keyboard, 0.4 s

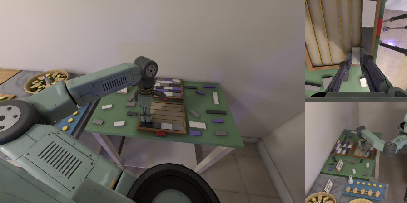R -30 476 331, -2 98 -18, -10 -18 -98, 21. Base. Head 22 48. Camera 1314, 0 74 67, 100 0 0

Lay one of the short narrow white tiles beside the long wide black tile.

> a1 f3 w1 x6
